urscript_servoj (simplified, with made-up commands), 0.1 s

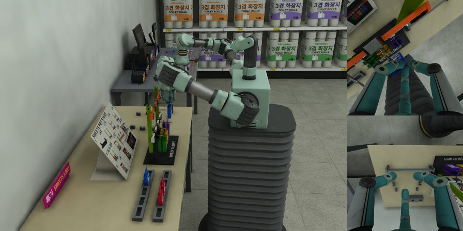R joints 136 73 -122 96 146 -120 -2, 424 -479 314, 4 5 -100, 44 90 6, 44, tips 0 -30 147, 26 15 147, -26 15 146. L joints 115 0 -102 85 -83 79 -33, 448 -145 296, -1 -25 -97, -1 -97 25, 6, tips 0 16 147, 8 -5 147, -7 -4 147. Torso joints 345. Base. Camera 118 1583 1052, 16 -89 -44, -99 -16 -3
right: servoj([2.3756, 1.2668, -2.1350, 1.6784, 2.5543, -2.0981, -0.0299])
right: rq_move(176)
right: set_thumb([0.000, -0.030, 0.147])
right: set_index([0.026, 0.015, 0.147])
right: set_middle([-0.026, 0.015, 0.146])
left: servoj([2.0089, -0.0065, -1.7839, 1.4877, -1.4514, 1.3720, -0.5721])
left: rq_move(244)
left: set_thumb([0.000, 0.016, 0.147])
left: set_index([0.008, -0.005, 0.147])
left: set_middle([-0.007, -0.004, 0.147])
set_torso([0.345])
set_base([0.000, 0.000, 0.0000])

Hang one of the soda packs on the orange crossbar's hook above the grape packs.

right: set_index([0.026, 0.015, 0.146])
right: set_middle([-0.026, 0.016, 0.147])
left: servoj([1.9942, -0.0132, -1.7946, 1.4488, -1.4525, 1.3776, -0.6072])
left: rq_move(255)
left: set_index([0.004, -0.005, 0.145])
left: set_middle([-0.004, -0.003, 0.146])
set_base([0.000, 0.000, 0.0005])
